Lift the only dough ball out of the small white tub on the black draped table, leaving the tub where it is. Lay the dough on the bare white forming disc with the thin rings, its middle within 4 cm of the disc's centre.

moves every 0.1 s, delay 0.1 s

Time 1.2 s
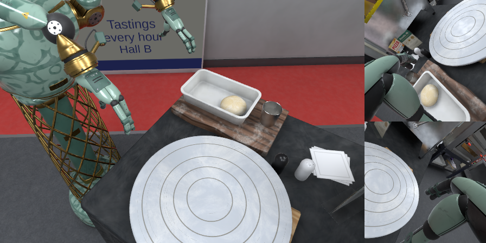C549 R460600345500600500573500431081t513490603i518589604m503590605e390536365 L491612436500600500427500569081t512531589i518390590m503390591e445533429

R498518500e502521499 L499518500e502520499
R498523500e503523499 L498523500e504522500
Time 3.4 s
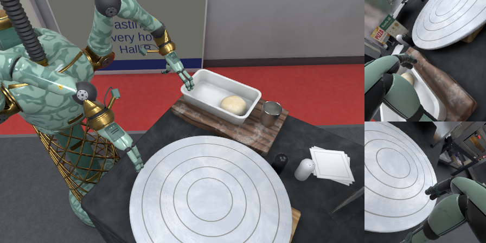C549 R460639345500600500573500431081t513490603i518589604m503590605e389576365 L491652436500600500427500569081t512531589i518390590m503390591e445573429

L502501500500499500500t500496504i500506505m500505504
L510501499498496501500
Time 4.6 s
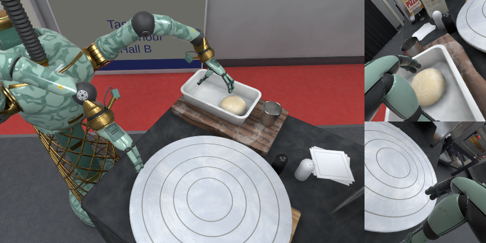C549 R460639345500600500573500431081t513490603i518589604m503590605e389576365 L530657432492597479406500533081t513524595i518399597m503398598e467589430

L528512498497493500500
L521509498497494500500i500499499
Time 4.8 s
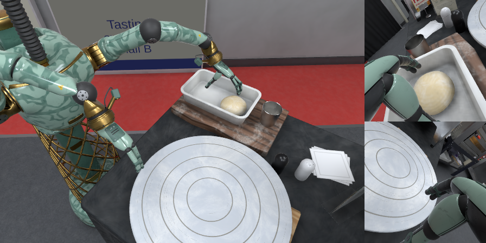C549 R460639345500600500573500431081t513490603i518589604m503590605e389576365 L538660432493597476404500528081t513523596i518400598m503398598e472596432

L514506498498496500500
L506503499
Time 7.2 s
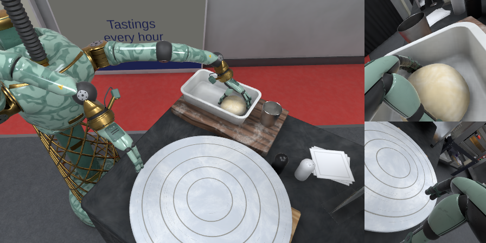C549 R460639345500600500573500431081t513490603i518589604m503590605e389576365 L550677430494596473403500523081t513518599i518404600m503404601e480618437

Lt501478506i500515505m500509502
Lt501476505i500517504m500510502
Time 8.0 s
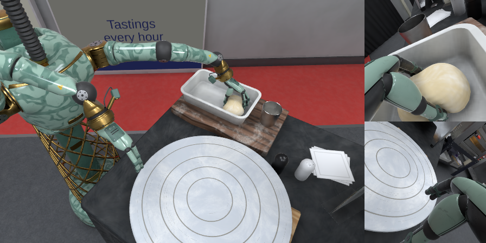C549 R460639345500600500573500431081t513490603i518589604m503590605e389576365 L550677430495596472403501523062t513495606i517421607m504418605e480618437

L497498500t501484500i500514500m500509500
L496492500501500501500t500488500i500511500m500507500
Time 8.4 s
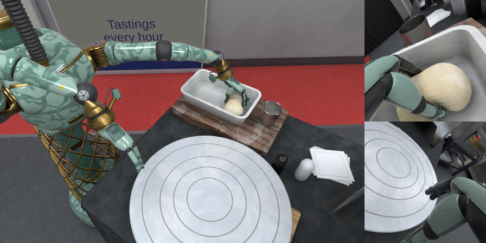C549 R460639345499600500573500431081t513490603i518589604m503590605e389576365 L550675430493596473403500523054t513492607i517427607m504423606e480617437

L491469498t501491499m500504499
L490466498m500505499
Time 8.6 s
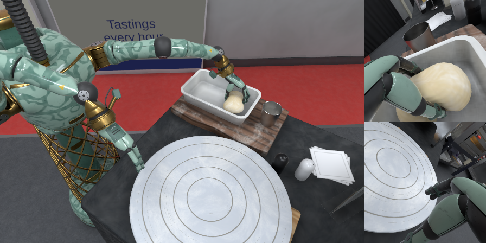C549 R460639345500600500573500431081t513490603i518589604m503590605e389576365 L549669430493596473403500523053t512491606i517427606m504423606e479612435

L490468498t501490499i500508500m500506500
L491473498m500506500
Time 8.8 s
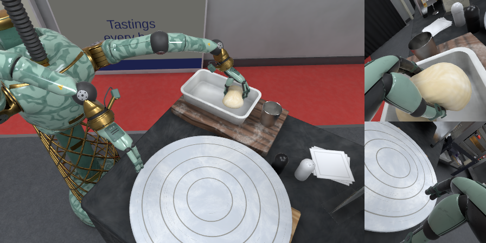C549 R460639345500600500573500431081t513490603i518589604m503590605e389576365 L547662430494596473403500523052t513491606i517428606m504425605e477607434

L493483498i500508499
L496493499t501490498i500508499m500506499
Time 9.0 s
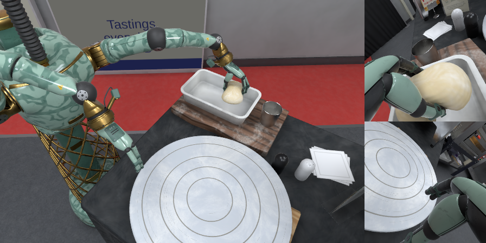C549 R460639345500600500573500431081t513490603i518589604m503590605e389576365 L546657429494596473403500523050t513490606i517429606m504426606e476603433

Lt501489498i500508499m500506499
Lt501488498i500510499m500507499
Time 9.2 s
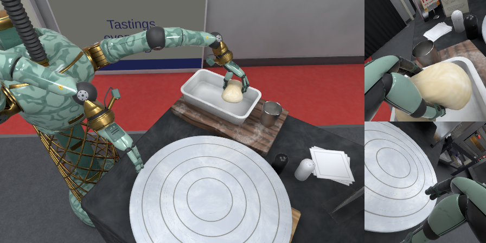C549 R460639345500600500573500431081t513490603i518589604m503590605e389576365 L546656429494596473403500523047t513489605i517431606m504428605e475602432

Lt501485497i500512498m500510499
Li500513498m500510499
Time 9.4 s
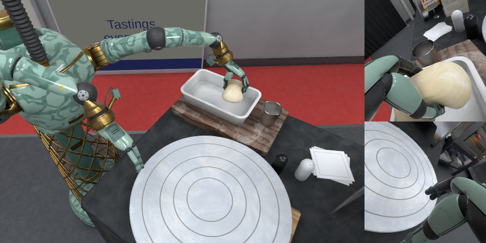C549 R460639345500600500573500431081t513490603i518589604m503590605e389576365 L546656429493596473403500523044t513487605i517433605m504430605e475602432

Lm500509499
L496498499t500491498i500508499
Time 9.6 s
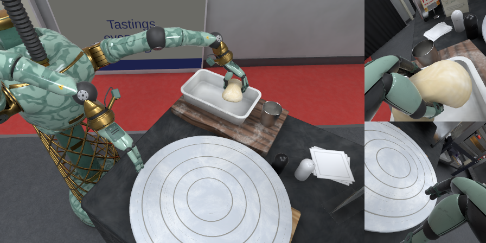C549 R460639345500600500573500431081t513490603i518589604m503590605e389576365 L546656429493596473403500523037t513485604i517436605m504434605e475602432

Lt500494500i500506500
Lt500496500i500504500m500504500
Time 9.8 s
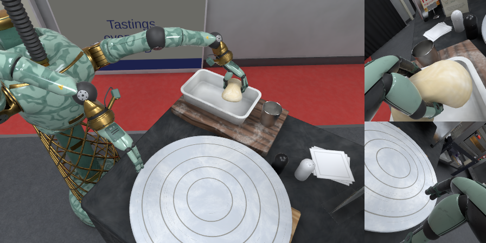C549 R460639345500600500573500431081t513490603i518589604m503590605e389576365 L546656429493596473403500523037t513485604i517437605m504435605e475602432

L497499500t500497500i500503500
Lt500496500m500503500
Lt500496500i500502500
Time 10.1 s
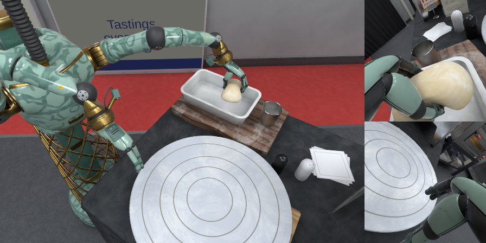C549 R460639345500600500573500431081t513490603i518589604m503590605e389576365 L546656429493596473403500523040t512489605i517436605m504435606e475602432

Lt500496500
L496498495500501500500
L492498485499502500500t500496499m500503499
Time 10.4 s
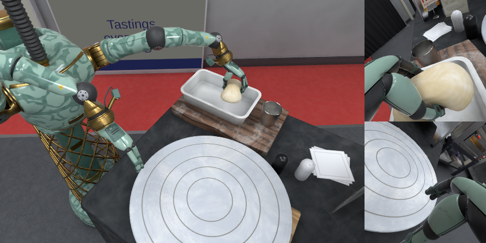C549 R460639345500600500573500431081t513490603i518589604m503590605e389576365 L546656429493596473403500523041t512490605i517436606m504435606e475602432

R498500500 L488499473498503499500
L485498461498504498500i500502500e491493482
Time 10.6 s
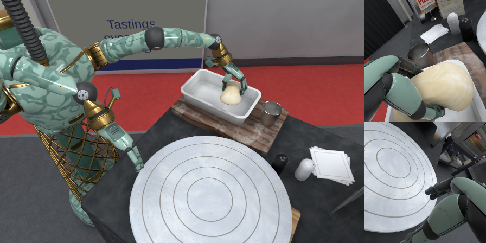C549 R460639345500600500573500431081t513490603i518589604m503590605e389576365 L544656424493596472403500525042t512490605i517436606m504435606e474601430

L483498452497505498500t501496500m500502500
L482498450496505498500
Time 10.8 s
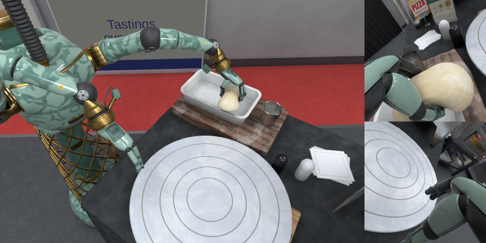C549 R460639345500600500573500431081t513490603i518589604m503590605e389576365 L541656415494596471404502528042t512490604i517436606m504436606e472599426

L482498450496505498500
L482499450496505498500
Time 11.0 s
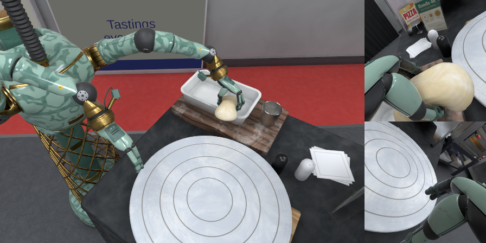C549 R460639345500600500573500431081t513490603i518589604m503590605e389576365 L538656404494595469405504531043t512491604i517435606m504435606e469597421

L482500450496505498500
L481501451497505498500
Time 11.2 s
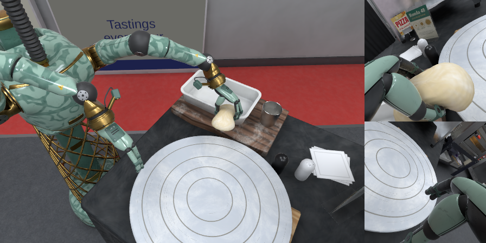C549 R460639345500600500573500431081t513490603i518589604m503590605e389576365 L534656392494594466406507535043t513491604i517435606m504435606e466596416

L480502451497505498500
L480503451496505498500
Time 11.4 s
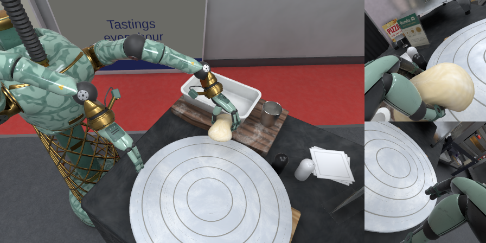C549 R460639345500600500573500431081t513490603i518589604m503590605e389576365 L531657381495593465408509538043t513491604i517435606m504435606e462597411

L480504451496505498500
L481504451496505498500
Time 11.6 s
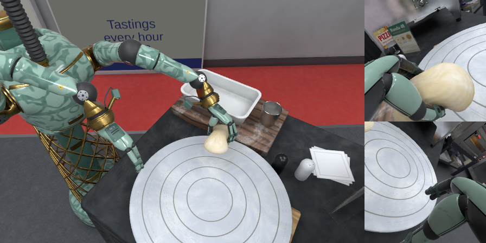C549 R460639345500600500573500431081t513490603i518589604m503590605e389576365 L527658370495593463409511541043t513491604i517436606m504435606e459598407

L481505451496505498500
L480506452496505498500
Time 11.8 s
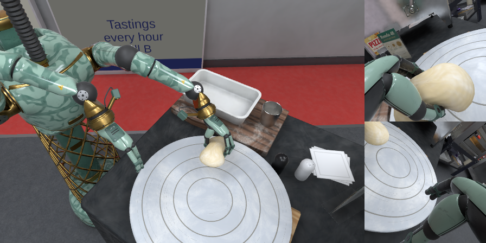C549 R460639345500600500573500431081t513490603i518589604m503590605e389576365 L523659359494592460411514544043t513491604i517436606m504435606e457600403

L481510454496505498500
L485515459496504498500
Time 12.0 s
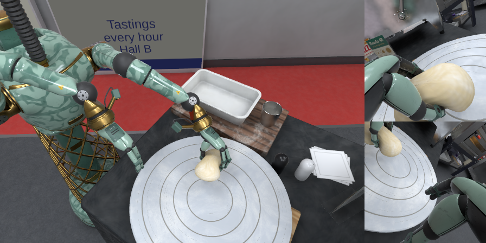C549 R460639345500600500573500431081t513490603i518589604m503590605e389576365 L519661348494591458413516547043t513491604i517436606m504435606e455604400

L489520467497503498500
L494523477
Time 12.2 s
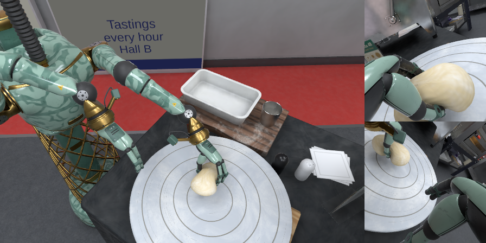C549 R460639345500600500573500431081t513490603i518589604m503590605e389576365 L516665339494590456415518549042t513491604i517436606m504435606e455609398

L498521486
L499516494
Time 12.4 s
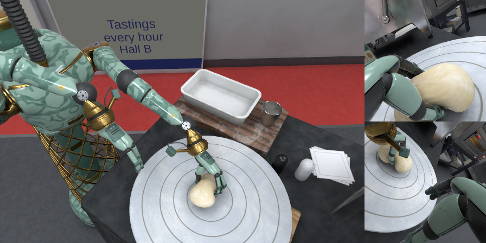C549 R460639345500600500573500431081t513490603i518589604m503590605e389576365 L516671333494590456415519550042t513491604i517436606m504435606e457620397

L498510499500500500500
hold
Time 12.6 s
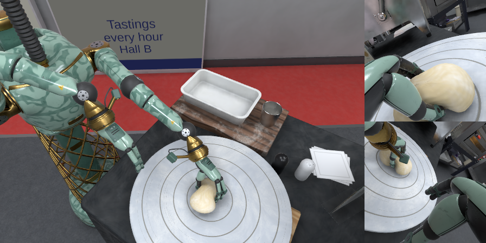C549 R460639345500600500573500431081t513490603i518589604m503590605e389576365 L516673332494590456415519550042t513491604i517436606m504435606e458622397

L496501504
hold
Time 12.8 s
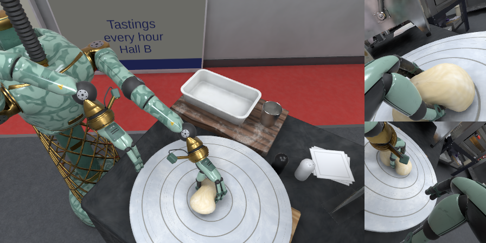C549 R460639345500600500573500431081t513490603i518589604m503590605e389576365 L516674332494590456415518550042t513490604i517436606m504435606e459624398

hold
L497500502t499499501i501500500m500500499
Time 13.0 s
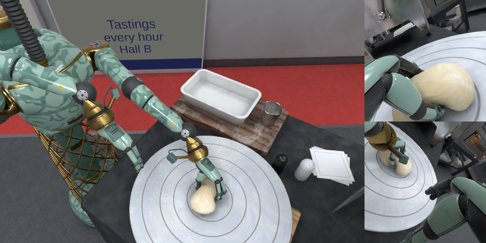C549 R460639345500600500573500431081t513490603i518589604m503590605e389576365 L516674333494590456415518550041t514490604i517436606m504435606e459624398

L497499502t499507501i500491501m500491501
L497498502t499517500i500480500m500479500
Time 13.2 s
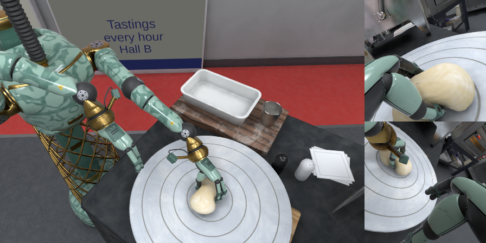C549 R460639345500600500573500431081t513490603i518589604m503590605e389576365 L516674332494590456415518550043t513490605i518435606m504435606e459624398

L497497503t499521498i500479498m500477499
L497495503t499519496i500483496m500483498
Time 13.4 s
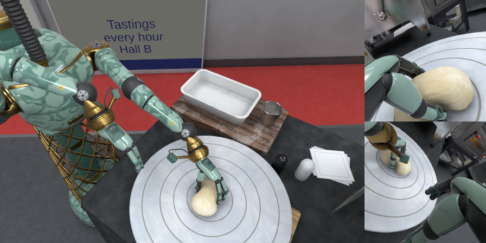C549 R460639345500600500573500431081t513490603i518589604m503590605e389576365 L516673332494590456415518550066t513499606i518421607m504421607e459624398

L497491503i500493497
L496484505t500504499
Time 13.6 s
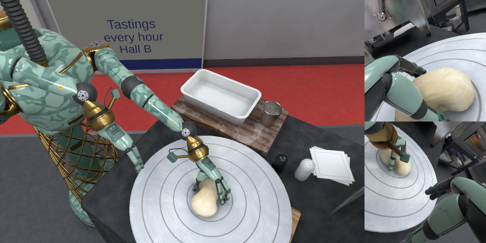C549 R460639345500600500573500431081t513490603i518589604m503590605e389576365 L516672332494590456415518550081t513511603i518414605m504411605e459624398

L494477508t500499500
L491468514t500498501
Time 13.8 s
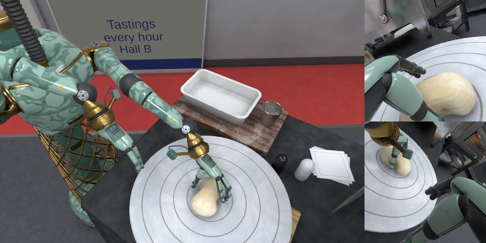C549 R460639345500600500573500431081t513490603i518589604m503590605e389576365 L516668333494590456415518550081t513513602i517413605m504410605e458621397

L486461519e487454504
L481463522e487451510
